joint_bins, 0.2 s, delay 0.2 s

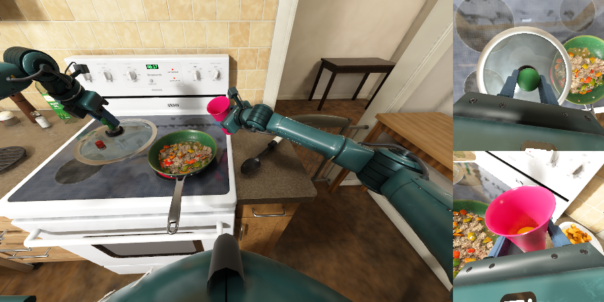R joints 70 24 -74 86 -146 38 13, 659 12 1058, 76 51 -41, 65 -62 44, 69. L joints 99 64 -89 85 -91 75 6, 570 393 1090, 41 -9 -91, -26 -97 -2, 40. Torso joints 433. Base. Head 0 42. Camera 114 0 1367, 74 0 -67, 0 -100 0

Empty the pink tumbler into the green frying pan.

132 117 121 123 123 129 115 149 128 128 128 128 128 128 128 78 128 128 128 128 128 128
